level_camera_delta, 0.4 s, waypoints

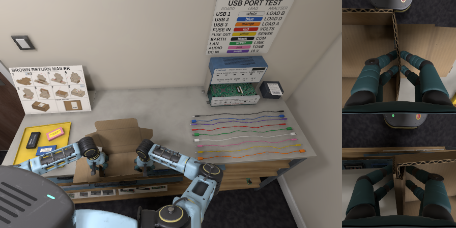R -116 979 366, -10 99 -1, -99 -10 -9, 21, tips 19 -17 128, 19 20 129, -19 21 130, -19 -16 129. L -344 963 366, 0 100 0, -99 0 -12, 0, tips 18 9 131, 19 -7 132, -19 -8 131, -19 9 132. Base. Camera 1849, 2 80 60, 100 -3 0

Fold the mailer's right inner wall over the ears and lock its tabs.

R500500500500500500497t500501500i500498499m500497499r500502499 L500510499500500500500t500475483i500537470m500539469r500460469 B500500500
